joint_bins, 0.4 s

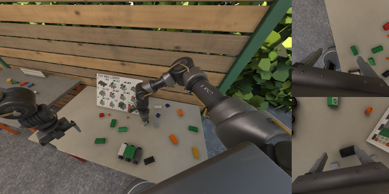R joints 91 13 -125 89 -55 2 -108, 525 -144 66, 0 0 -100, 100 7 0, 85. L joints 110 38 -128 115 -61 4 -166, 473 295 190, 0 0 -100, 52 -85 0, 110. Torso joints 790. Base. Camera 128 -28 710, 68 -24 -70, -33 -94 0

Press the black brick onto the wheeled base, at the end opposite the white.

124 129 120 106 136 139 95 198 128 128 128 128 128 128 128 255 128 128 128 128
